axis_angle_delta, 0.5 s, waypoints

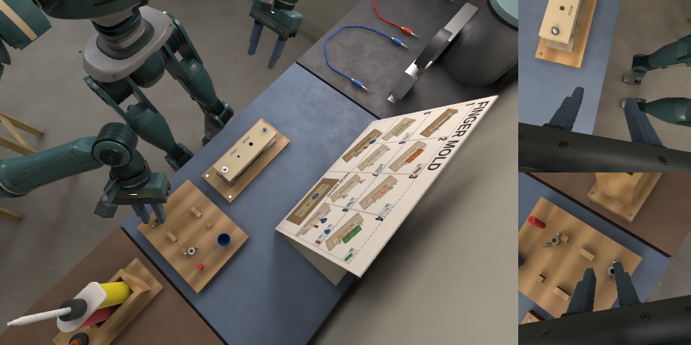R 408 -344 78, 28 -35 -89, -78 -62 0, 26. L 375 121 149, -5 -50 -87, -100 10 0, 56. Base. Camera 674 -281 672, -22 26 -94, 80 59 -2

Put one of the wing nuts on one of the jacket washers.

right position: -0.3 -1.0 -1.0; rotation: -0.08 0.06 -0.99 4.5
left position: 0.0 0.1 0.1; rotation: 0.59 -0.27 -0.76 0.7
